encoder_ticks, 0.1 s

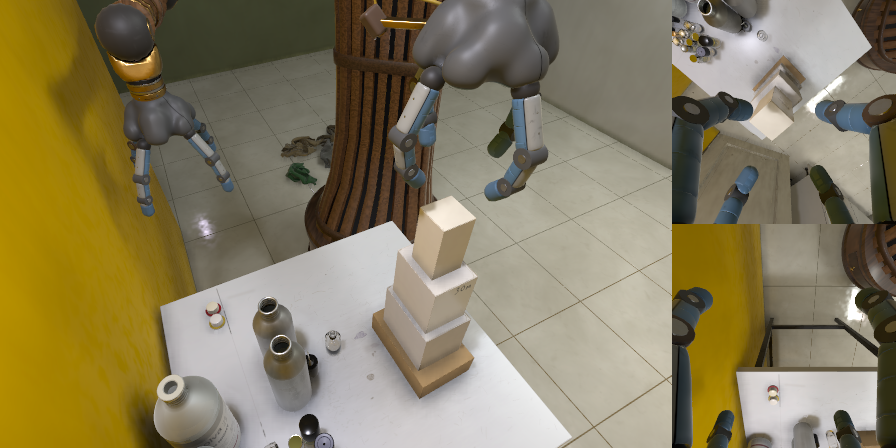R joints 52 48 -84 95 48 -98 -53, 673 -257 205, 0 0 -100, 0 100 0, 195, tips 0 -110 179, 109 0 179, 0 109 179, -109 0 179. L joints 43 72 -75 87 70 -103 86, 766 282 425, 1 1 -100, -69 -73 -1, 99, tips 0 59 179, 59 0 179, 0 -59 179, -59 0 179. Torso joints 495. Camera 1166 278 696, -66 -26 -71, -34 94 -3
2642,2597,1096,3124,2598,938,1445,195,0,-110,179,109,0,179,0,109,179,-109,0,179,2542,2867,1193,3043,2844,875,3025,99,0,59,179,59,0,179,0,-59,179,-59,0,179,495

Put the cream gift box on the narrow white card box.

2642,2597,1095,3124,2598,938,1445,195,0,-110,179,109,0,179,0,109,179,-109,0,179,2589,2906,1146,3123,2909,894,3080,99,0,59,179,59,0,179,0,-60,179,-60,0,179,495
